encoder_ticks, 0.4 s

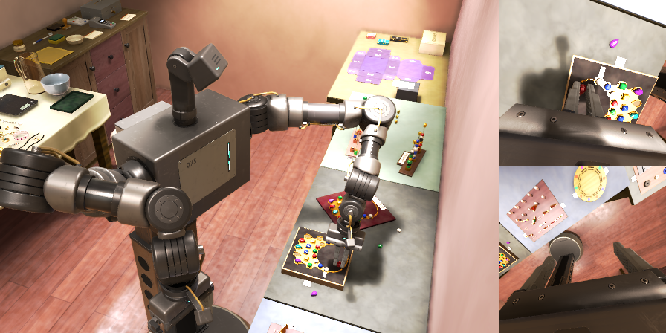R joints -25 140 35 112 -69 39 146, 446 -382 404, 0 0 -100, 0 -100 0, 110. L joints 94 42 -123 116 -50 -8 -89, 447 246 67, 3 -19 -98, -93 -36 4, 13. Torso joints 830. Camera 898 -715 1206, -52 61 -60, 75 66 0
1763,3639,2443,3324,1262,2497,3708,110,3123,2524,647,3372,1480,1959,1033,13,830

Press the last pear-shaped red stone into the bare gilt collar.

1761,3638,2443,3326,1263,2494,3709,110,3131,2490,622,3464,1458,1971,721,0,831
